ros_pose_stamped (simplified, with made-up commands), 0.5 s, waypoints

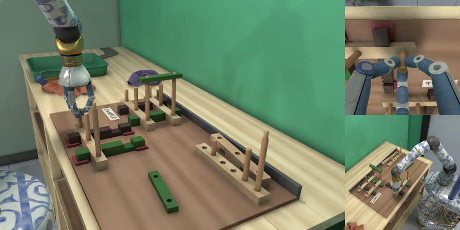R 364 366 92, 3 1 -100, 50 87 2, 9, tips 0 -12 146, 11 7 146, -10 6 146. Base. Camera 195 -541 472, 44 81 -40, 88 -47 2
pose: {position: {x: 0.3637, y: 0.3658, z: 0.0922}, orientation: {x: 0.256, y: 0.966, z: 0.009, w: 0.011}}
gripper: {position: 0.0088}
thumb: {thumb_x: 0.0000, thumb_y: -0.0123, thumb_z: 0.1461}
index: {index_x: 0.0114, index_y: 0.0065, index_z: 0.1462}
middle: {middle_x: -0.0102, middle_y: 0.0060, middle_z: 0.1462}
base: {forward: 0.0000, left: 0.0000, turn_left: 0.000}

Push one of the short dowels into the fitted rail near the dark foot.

pose: {position: {x: 0.3637, y: 0.3660, z: 0.0916}, orientation: {x: 0.256, y: 0.967, z: 0.009, w: 0.010}}
gripper: {position: 0.0156}
thumb: {thumb_x: 0.0000, thumb_y: -0.0153, thumb_z: 0.1449}
index: {index_x: 0.0140, index_y: 0.0083, index_z: 0.1452}
middle: {middle_x: -0.0132, middle_y: 0.0074, middle_z: 0.1453}
base: {forward: 0.0002, left: 0.0001, turn_left: 0.001}
